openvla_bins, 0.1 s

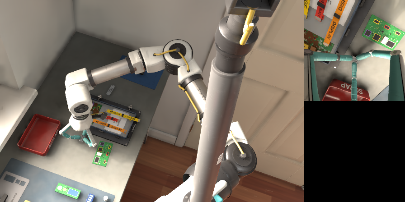R -272 155 1390, -12 55 83, -31 77 -55, 14, tips 0 -12 167, 12 6 167, -12 7 168. Camera 2037, 11 -55 -83

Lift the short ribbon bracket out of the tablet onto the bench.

128 128 129 128 128 128 0 128 128 128 128 128 128 128 128 128
